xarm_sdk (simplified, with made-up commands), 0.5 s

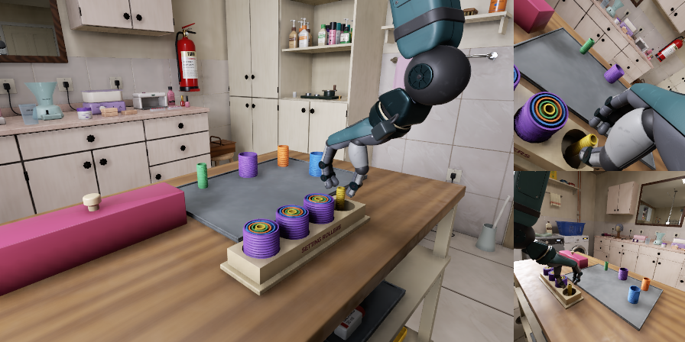R 437 -48 74, 11 -6 -99, 99 -11 12, 28, tips 15 25 124, 24 69 125, 6 69 125. Camera 138 417 274, 72 -62 -30, -66 -75 -2
arm.set_servo_cartesian([436.6, -47.8, 74.3, 173.3, 2.5, 83.5])
arm.set_gripper_position(252)
arm.move_thumb(15.3, 25.2, 124.2)
arm.move_index(24.2, 68.6, 125.3)
arm.move_middle(6.4, 68.8, 125.0)

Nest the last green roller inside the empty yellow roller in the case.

arm.set_servo_cartesian([511.9, -26.2, 111.7, 174.6, 2.1, 87.1])
arm.set_gripper_position(297)
arm.move_thumb(14.7, 22.3, 124.2)
arm.move_index(24.2, 70.6, 125.3)
arm.move_middle(6.9, 71.2, 125.0)
